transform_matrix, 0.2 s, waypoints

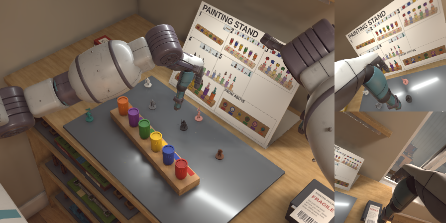R 705 -207 400, 12 1 -99, 99 -10 12, 119, tips 21 -14 152, 30 130 154, 6 130 155. L 746 243 108, -6 -4 -100, -95 -31 7, 70, tips 22 6 153, 21 -114 155, 9 -55 93. Camera 55 -473 997, 46 55 -70, 76 -64 0
right matrix: 0.101 0.987 0.124 0.705 0.995 -0.103 0.008 -0.207 0.021 0.122 -0.992 0.400; gripper: 0.119; thumb: 0.021 -0.014 0.152; index: 0.030 0.130 0.154; middle: 0.006 0.130 0.155
left matrix: 0.315 -0.947 -0.058 0.746 -0.949 -0.314 -0.035 0.243 0.015 0.066 -0.998 0.108; gripper: 0.070; thumb: 0.022 0.006 0.153; index: 0.021 -0.114 0.155; middle: 0.009 -0.055 0.093

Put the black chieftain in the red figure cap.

right matrix: 0.101 0.987 0.123 0.705 0.995 -0.103 0.008 -0.207 0.020 0.122 -0.992 0.400
left matrix: -0.103 -0.986 -0.132 0.734 -0.990 0.114 -0.079 0.234 0.093 0.123 -0.988 0.099; gripper: 0.057; thumb: 0.022 -0.004 0.153; index: 0.021 -0.105 0.155
